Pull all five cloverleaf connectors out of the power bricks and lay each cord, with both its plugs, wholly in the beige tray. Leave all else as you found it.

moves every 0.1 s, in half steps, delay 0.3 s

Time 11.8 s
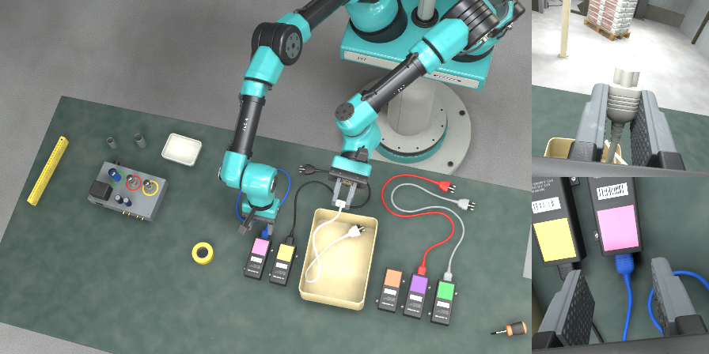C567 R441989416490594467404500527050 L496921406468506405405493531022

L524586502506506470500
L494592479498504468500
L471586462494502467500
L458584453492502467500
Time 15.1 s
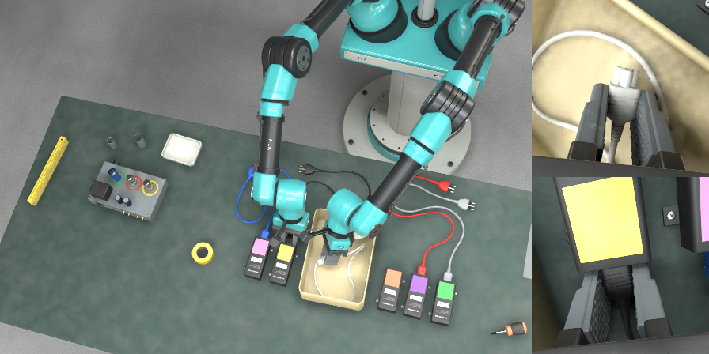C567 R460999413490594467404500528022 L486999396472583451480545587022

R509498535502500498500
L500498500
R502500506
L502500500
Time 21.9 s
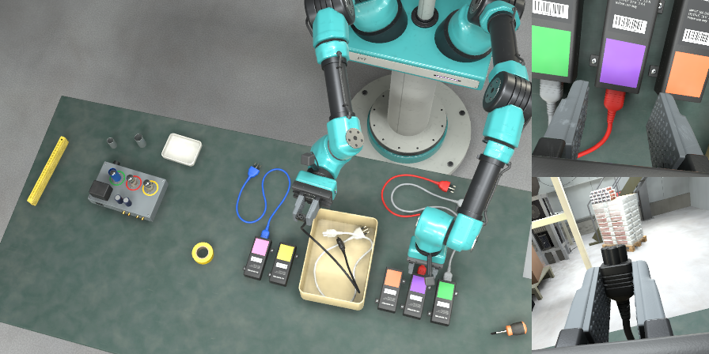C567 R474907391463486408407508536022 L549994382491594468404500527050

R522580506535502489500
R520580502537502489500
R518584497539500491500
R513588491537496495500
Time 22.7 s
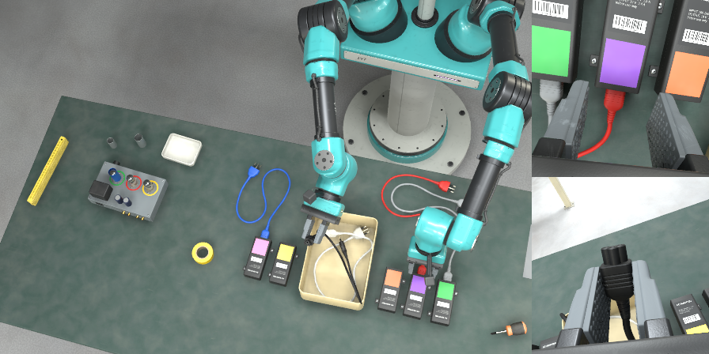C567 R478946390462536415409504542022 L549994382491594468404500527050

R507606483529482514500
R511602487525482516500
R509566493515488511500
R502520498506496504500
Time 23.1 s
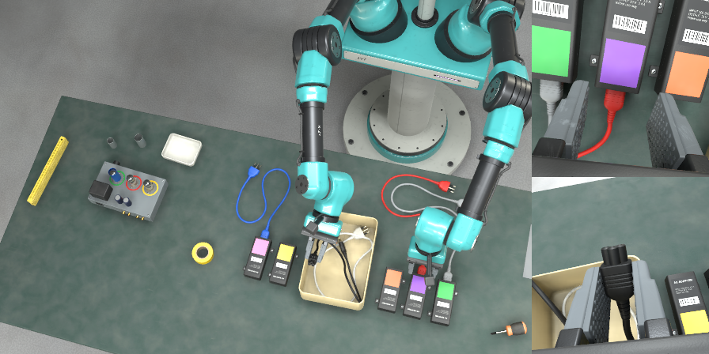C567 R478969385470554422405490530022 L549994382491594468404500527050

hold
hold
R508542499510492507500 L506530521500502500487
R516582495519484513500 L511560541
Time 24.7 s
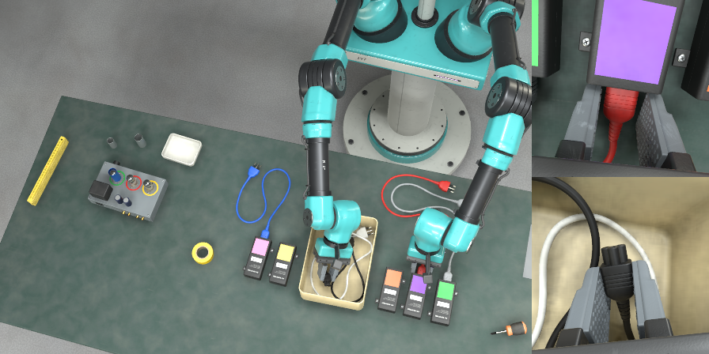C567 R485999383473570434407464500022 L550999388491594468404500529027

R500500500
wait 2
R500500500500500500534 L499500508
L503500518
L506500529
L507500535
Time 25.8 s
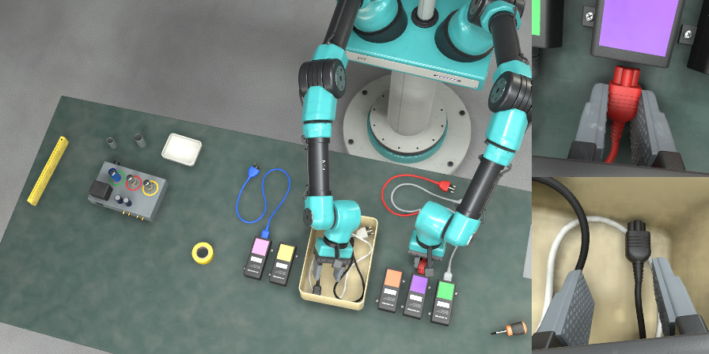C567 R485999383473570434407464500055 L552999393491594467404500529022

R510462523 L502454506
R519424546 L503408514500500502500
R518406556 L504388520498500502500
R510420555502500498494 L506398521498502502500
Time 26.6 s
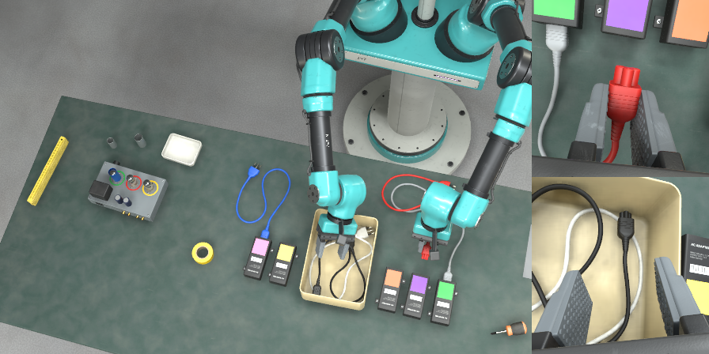C567 R488985395473570434406465500050 L553987397489593466404499529022

R412502523518520477500 L506398527496502502500
R412502523518520475500 L508400527496502504500
R414506523518520475500 L508402529494504504500
R418508524518520477500 L508400529494504504500
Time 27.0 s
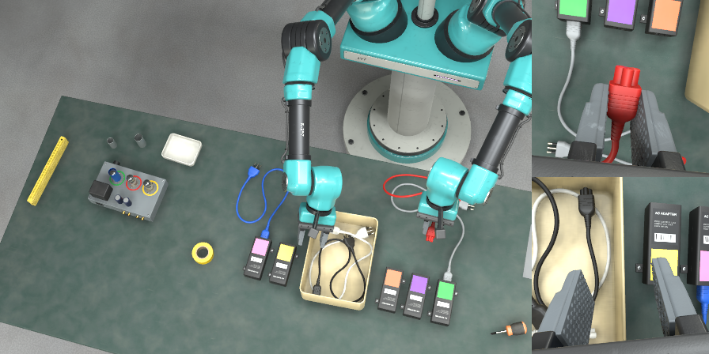C567 R474981402477581446403479510050 L554964403487592462405499531022

R422518524516518479500 L506400529494502504500
R426530524513516481500 L508400529494502502500
R430550527509510489500 L508402529494504502500
R438562527 L508402529494504504500
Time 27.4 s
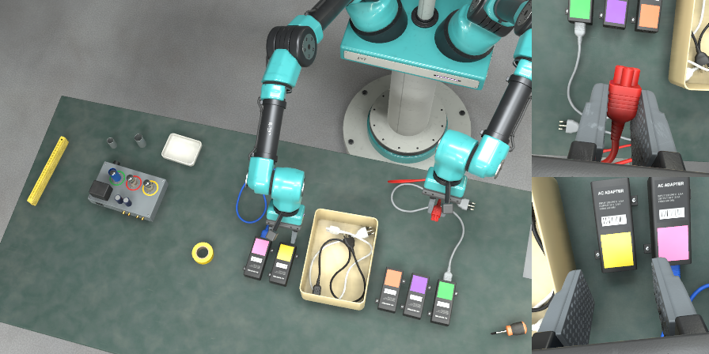C567 R455983407486591461403494523050 L556942409484590459406498533022

R462544519 L508402531494502504500
R487514507 L510402531492502503500
L508404529492504503500
L506406529492504503500
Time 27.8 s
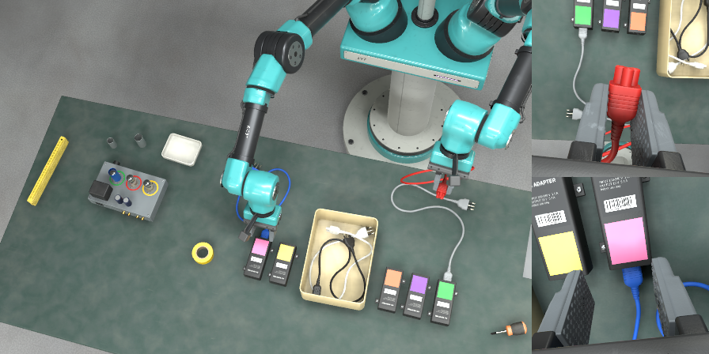C567 R441994413490594467404500529050 L558920416481587454407498535022

L506406529492502503500
L504404528492502503500
L502404526490502503500
L498406526490502505500
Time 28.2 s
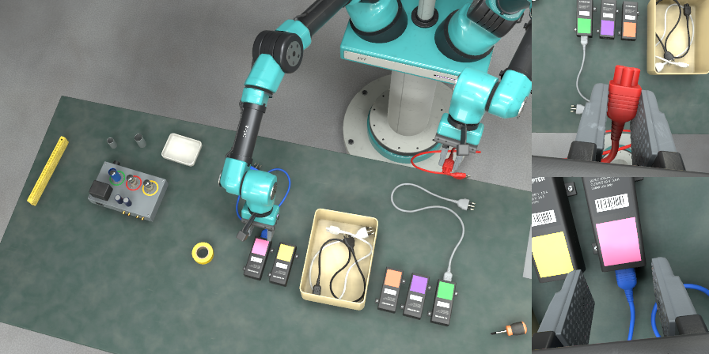C567 R440994413490594467404500529050 L559898422478583449407498538022

L496404526488502505500
L492404523486502505500
L488404521483502507500
L483404519483502509500
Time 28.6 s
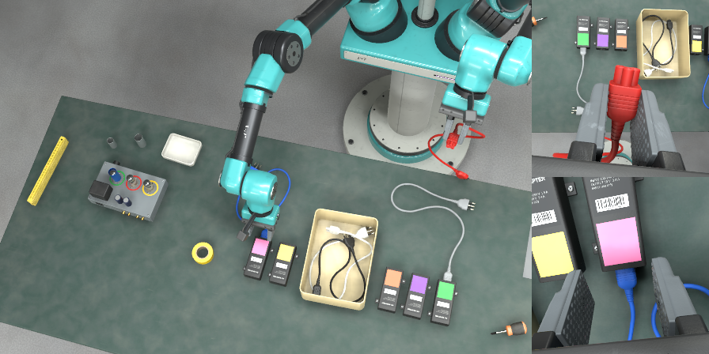C567 R441994413490594467404500529050 L559877428474578443408498539022

L475404514479502508500
L469408512477502508500
L459410507473502512500
L450412502471500516500
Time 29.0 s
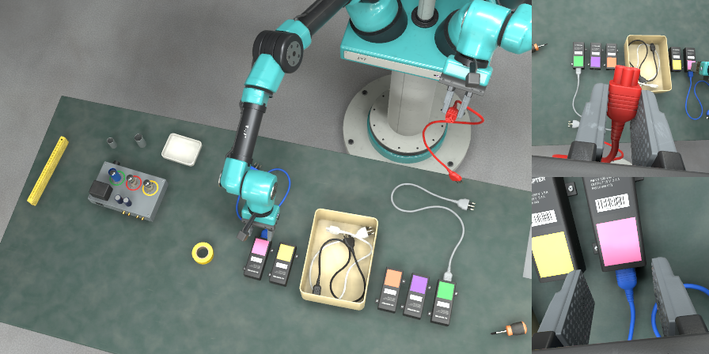C567 R440994413490594467404500529050 L556855433469569434409498541022

L440424493469500516500
L433436487465500515500
L425452480465500517500
L421464478464500519500
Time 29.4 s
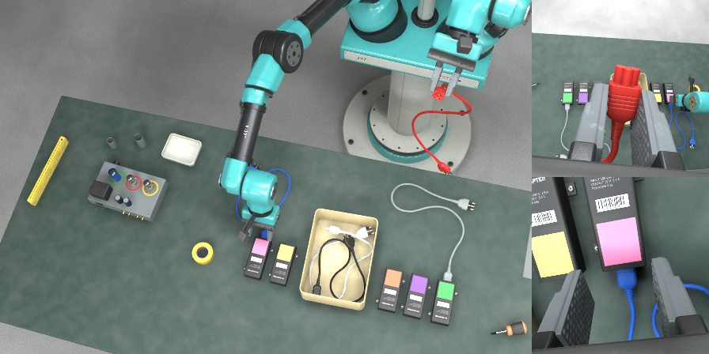C567 R440994413490594467404500529050 L546836434463551422409498542022

L418476472465498517500
L418484472465498517500
L412492469465498515500
L412498469465498511500
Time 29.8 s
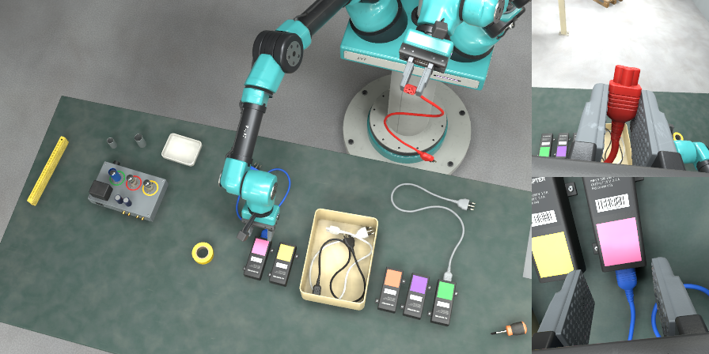C567 R440994413490594467404500529050 L530826430458524412409498542022

L410514467463496507500
L412526467464494501500
L420546470469490492500
L432566475475484482500
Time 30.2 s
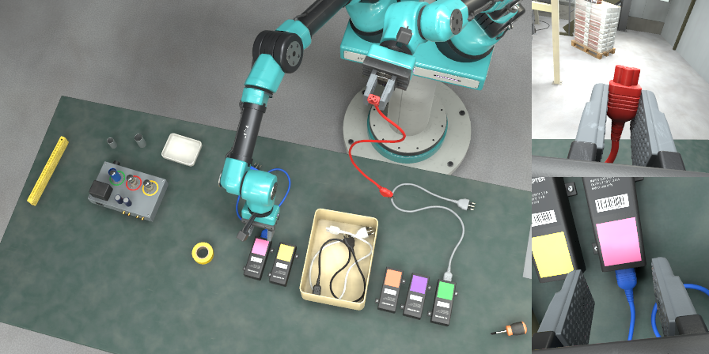C567 R440994413490594467404500529050 L511824423459496409409499541022

L451578482484482475500
L469588484490482469500
L485592485496480470500
L490600479502482472500
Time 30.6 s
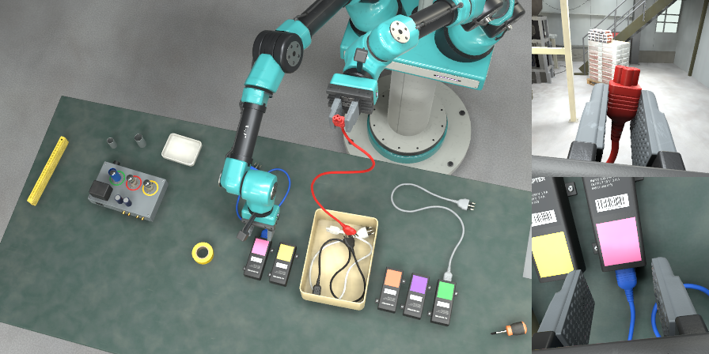C567 R440994413490594467404500529050 L495836417466479408406516532022

L498598474504486480500
L507596462505488490500
L513588455506494502500
L520582447507498513500
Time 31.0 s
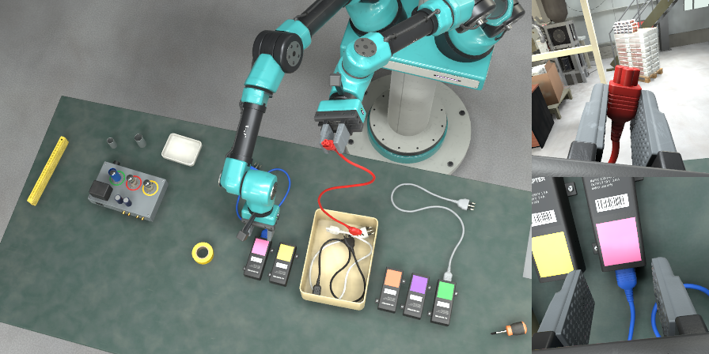C567 R440994413490594467404500529050 L491857413474484405409536519022

L527574442508502523500
L531564438510506529500
L533554440510508533500
L530552444509508535500
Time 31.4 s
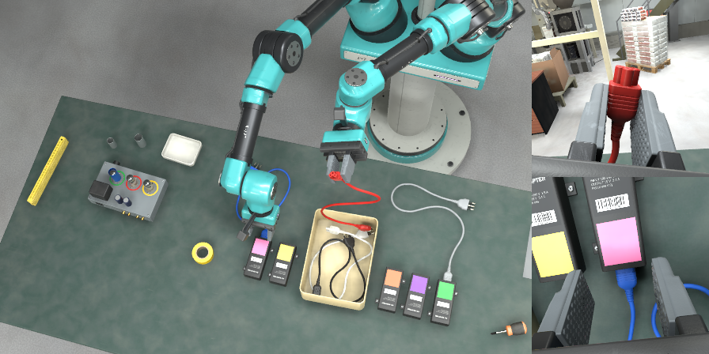C567 R440994413490594467404500529050 L495876402478487403407531517022

L528558446511508535500
L528566450515508533500
L525580460522506528500
L518592471529504520500
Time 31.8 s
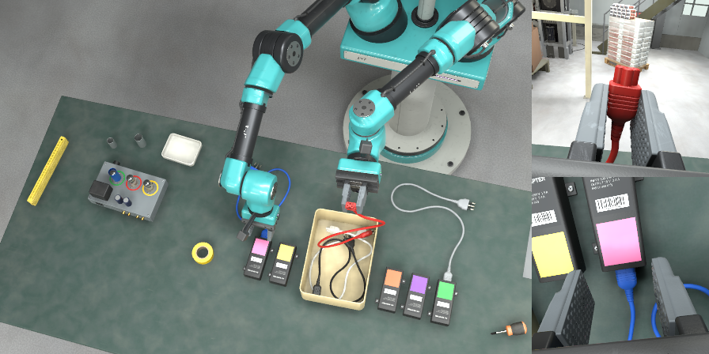C567 R440994413490594467404500529050 L502888389476488404403505524022

L511604487533500511500
L504610502536498503500
L497608514536498499500
L492610519536498497500
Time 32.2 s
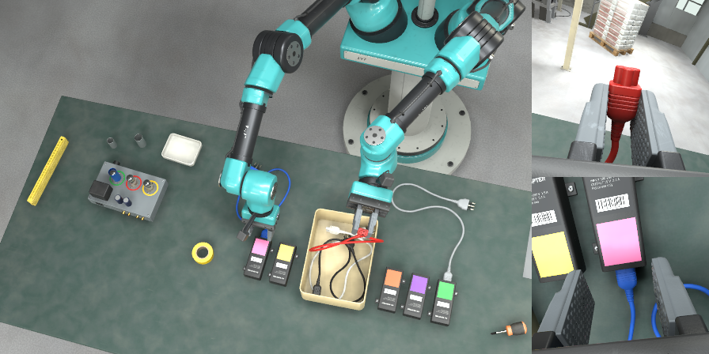C567 R441994413490594467404500529050 L507907381474501404405482526022

L490612519536494501500
L489612515534492507500
L487610509531490514500
L490608503529488518500
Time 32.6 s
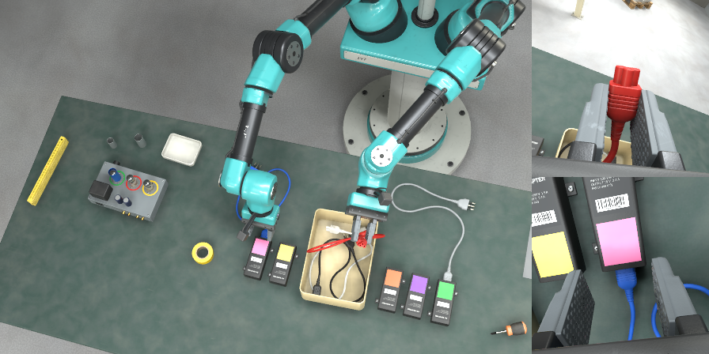C567 R441994413490594467404500529050 L506932385476527407404476517022

L488608499523490510500
L484606497518494499500
L484594497513504485500
L486580497510514475500
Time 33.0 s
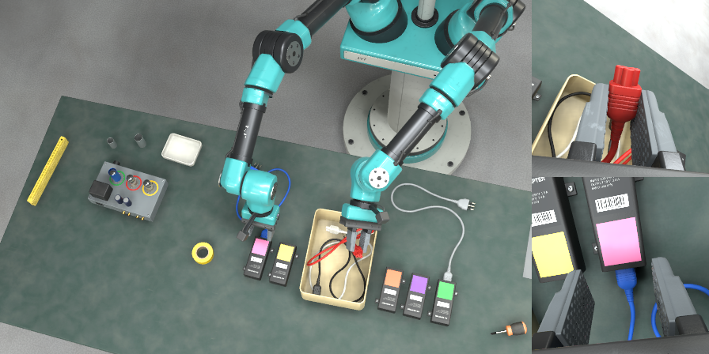C567 R441994413490594467404500529050 L504956386480546413407464503022

L488564497506518470500
L490550497504518470500
L494528500501512482500
hold
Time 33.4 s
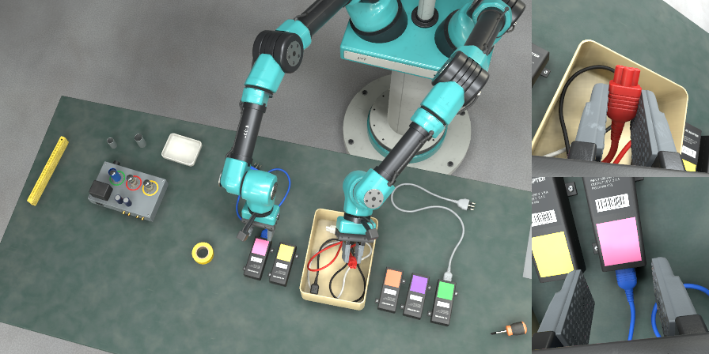C567 R441994413490594467404500529050 L501976386483556419403477505022

hold
hold
hold
hold
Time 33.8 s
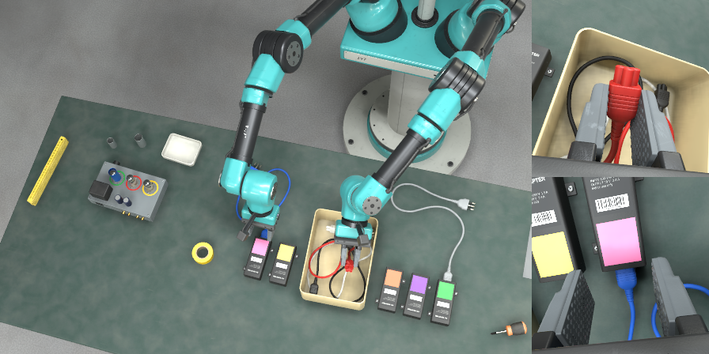C567 R440994413490594467404500529050 L499981386483559421401488512022

R506530521500500500487 L496518498501510486500
R511560539 L492536497502518474500
R508564533 L490542497500520470500
R505554516 L492536497500522470500
R500546502 L492536497502524470500
R498538494500500500463 L492534497502524472500
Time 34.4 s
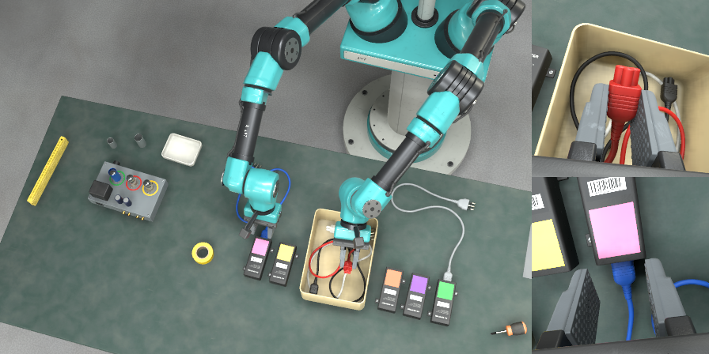C567 R442999417490594467404500529037 L499985385484561423402497518022

R498522496 L492534499500524472500
R500508498 L492532497500524472500
L492530497500524472500
L494530498500524472500
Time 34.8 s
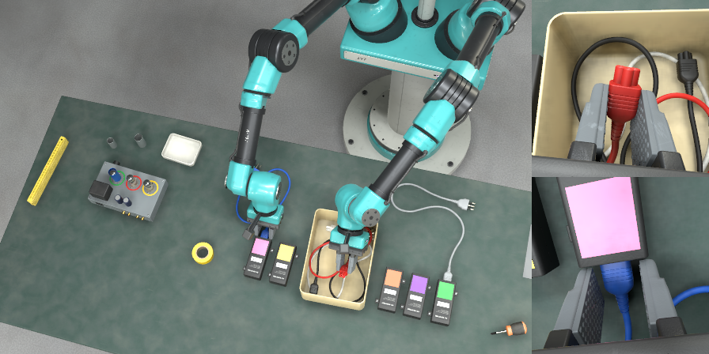C567 R442999419490594467404500529028 L497993385485566426408519535022

L494530498500526472500
L494528498500524474500
L496516498501514486500
L498506500500504496500
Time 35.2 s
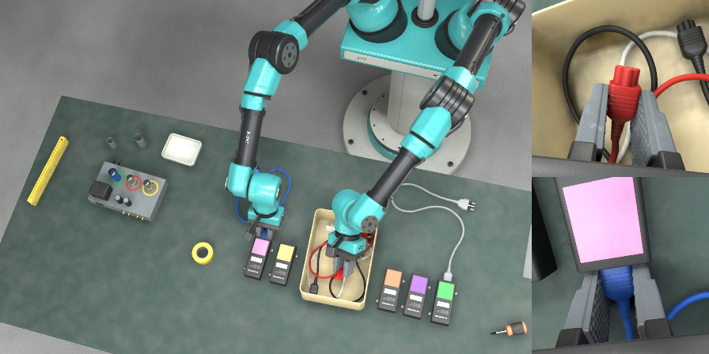C567 R442999418490594467404500529022 L495999384486569429423538552022

hold
hold
hold
R501500508 L500500500500500500534
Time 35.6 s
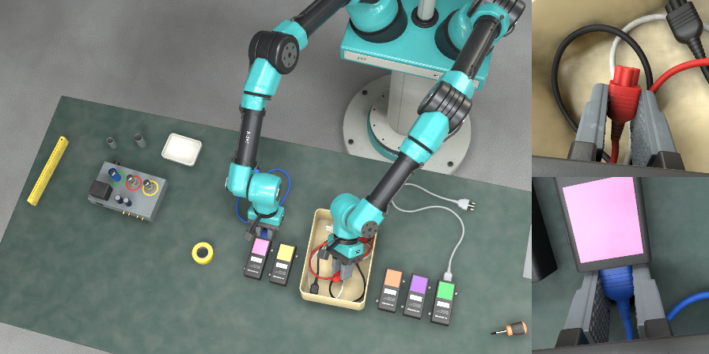C567 R442999418490594467404500529022 L494999384486571431434546560022

R505500516
R508500529
R509500535
R508500525
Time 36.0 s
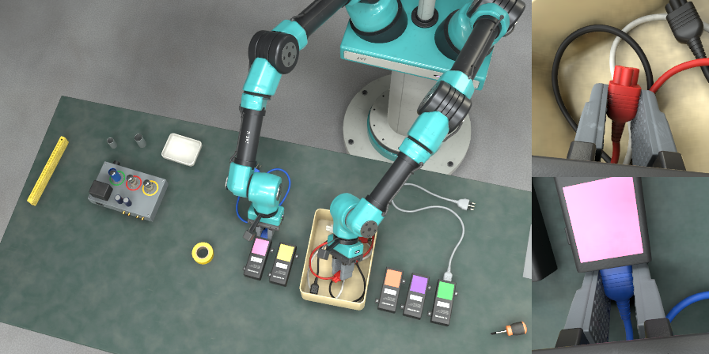C567 R442999419490593466404500529022 L494999384487571431434546560027

hold
R500500500
L500500500
hold
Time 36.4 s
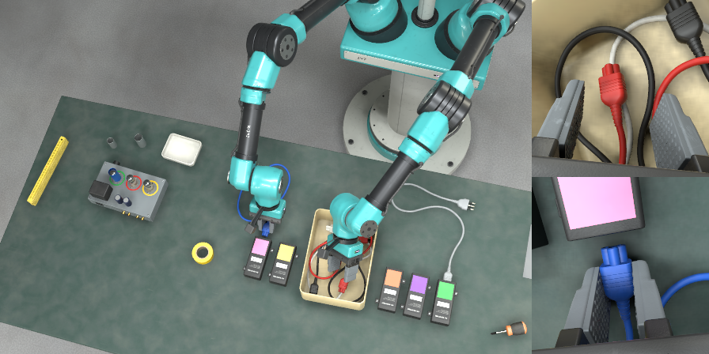C567 R444999424490594467404500529022 L494999384486571431434546560056

hold
hold
R502454504 L506462525
R503408512498500502500 L512424551
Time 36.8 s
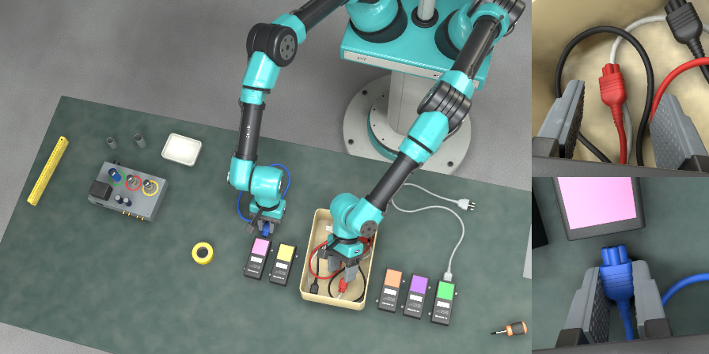C567 R444999424490594467404500529022 L494999384487571431434546560056

R505386518494500504500 L517408560
R504394520494500504500 L524420552504500500494
R502394520492500503500 L544438529510492503500
R502394522490500503500 L566462507517482507500
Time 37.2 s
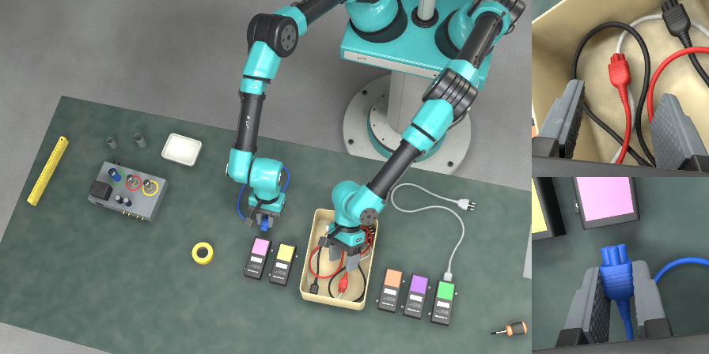C567 R444999425489593465404499529022 L496993391486570430434546560056

R502394522490500505500 L581484486521478512500
R502396524487500507500 L592496473523476512500
R504396526487500507500 L597504465523476512500
R502394526485502507500 L595504465523476512500
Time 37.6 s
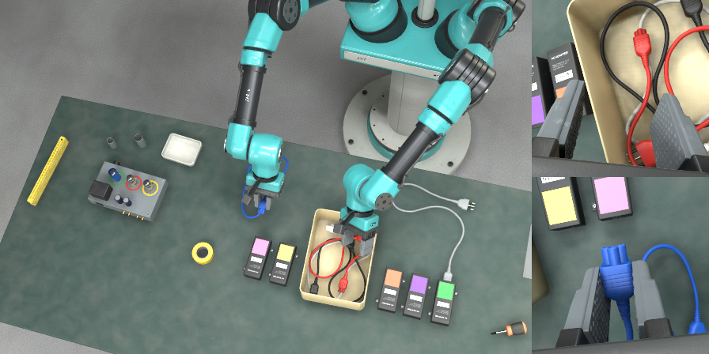C567 R445975430486590458404498529022 L507981396489576436427538557055

R502394526485502507500 L595502465525476514500
R502396528485500507500 L593502467525476514500
R504394528483500509500 L597506467523474512500
R502396528483500509500 L591508471521476512500
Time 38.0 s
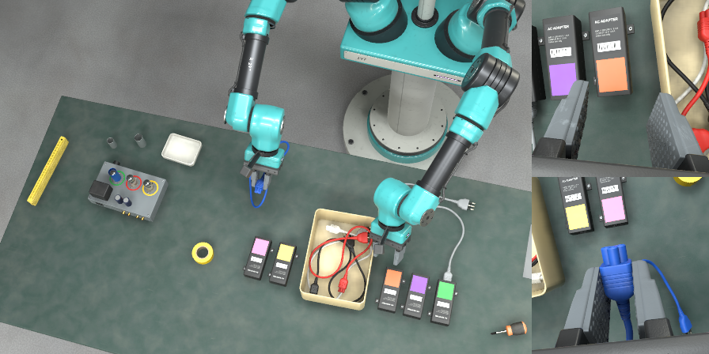C567 R445952436481584449405496530022 L528981389492585448415521548050

R502396530483500509500 L590518473519480512500
R502396530483500509500 L586532477517482509500
R504396530481502509500 L584550480510490505500
R504396528481502511500 L573558486
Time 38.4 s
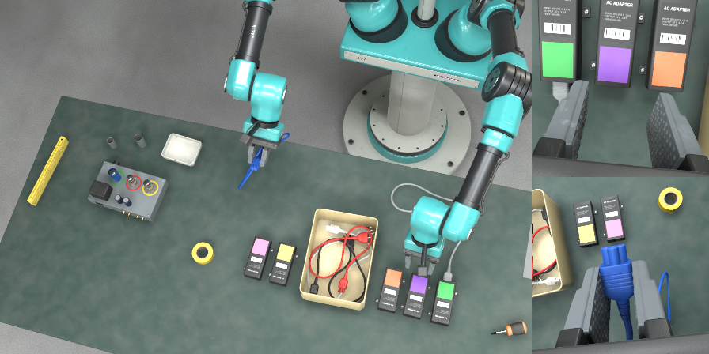C567 R445929442476575439405494531022 L549983382492592463406505533050

R504394526481500511500 L545538491
R506394525479500508500 L514512497
R508392523479500508500
R511392517479500510500 L500500500
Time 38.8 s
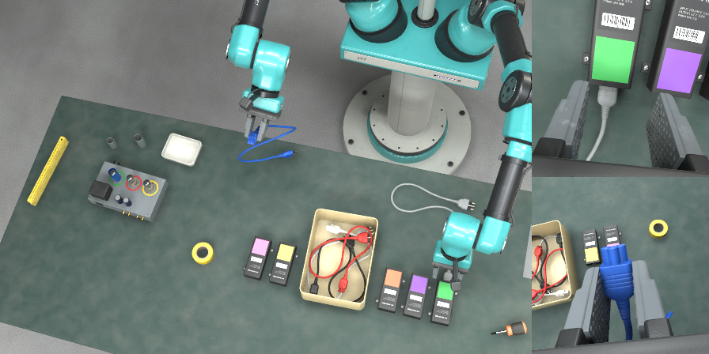C567 R446905448470564429406491532022 L566994378491594468404500528050

R513392511477500510500
R518392505475498510500
R524394496475498508500 L500500500
R529394484473498508500
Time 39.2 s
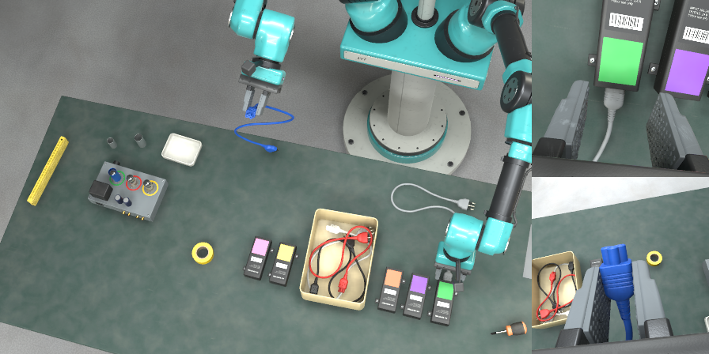C567 R448881453466549420406490534022 L566994378491594468404500528050

R537404467473496508500
R544418449473496506500
R549438432476494504500
R552458420478494504500
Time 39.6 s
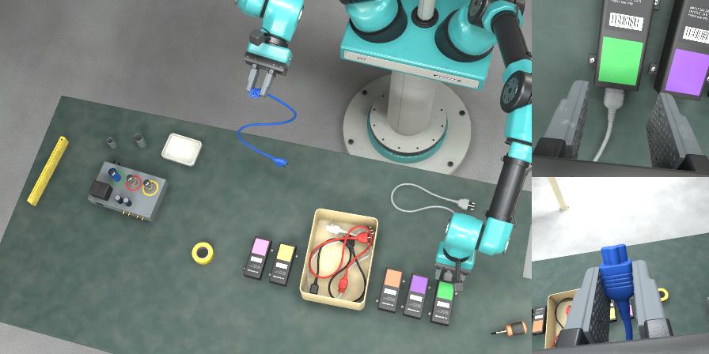C567 R454858450465531412406491534022 L566994378491594468404500528050

R555478412480494500500
R557492410482494499500
R557508412480496496500
R557524416481496492500
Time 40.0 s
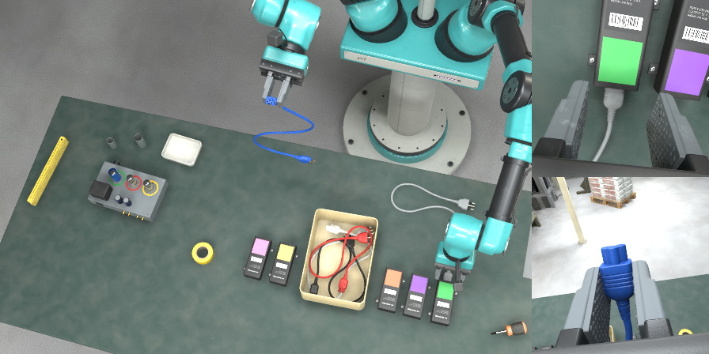C567 R465845435468514406405494531022 L566994378491594468404500528050

R556542424483496487500
R551560436483498485500
R546572453485498483500
R537580465489498481500
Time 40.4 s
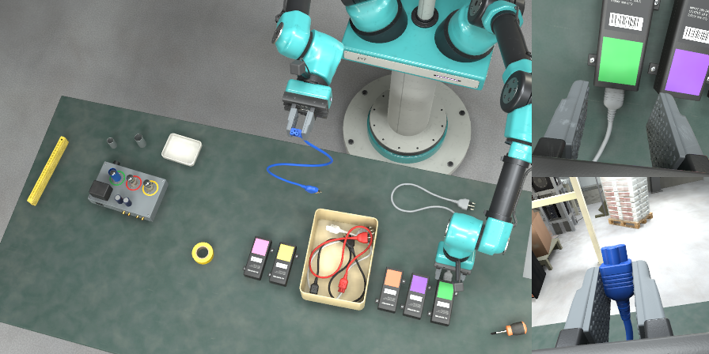C567 R478849416472502404404503528022 L566994378491594468404500528050

R532584474494500479500
R528592478496502478500
R528594478496502480500
R528598472496502480500
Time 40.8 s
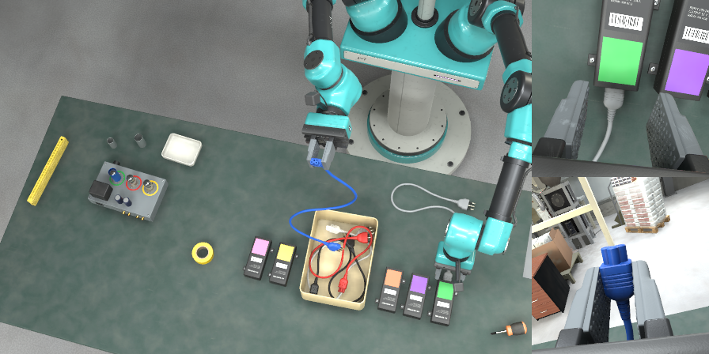C567 R487865406473496404405518526022 L566994378491594468404500528050

R531598466499502482500
R531594460503502484500
R530592452507502487500
R530590444511500491500
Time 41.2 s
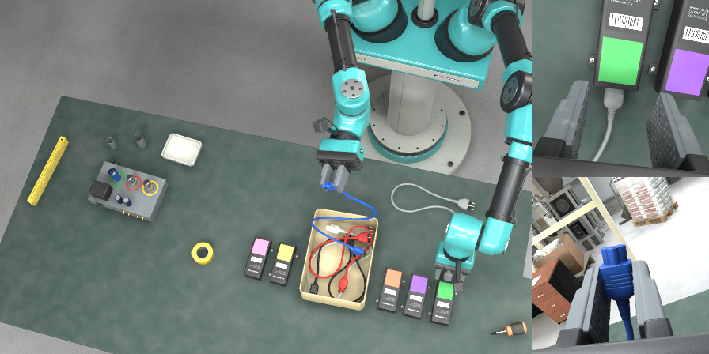C567 R494886400472498404409533526022 L566994378491594468404500528050

R529584438516500495500
R523578436520502502500
R511580439519500508500
R492584449519498513500
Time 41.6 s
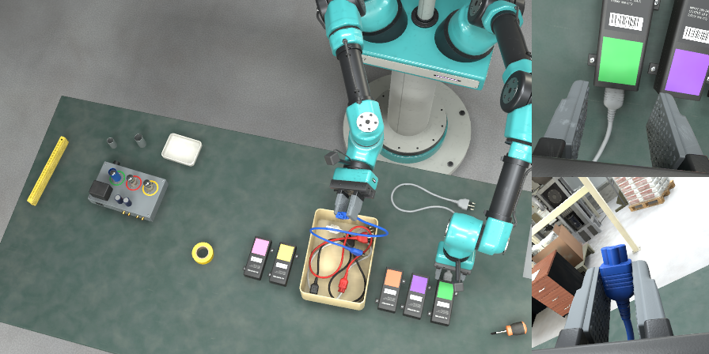C567 R501906389471506405413539529022 L566994378491594468404500528050

R468582467516498521500
R453576486514498527500
R438570503512498531500
R429566513510498533500
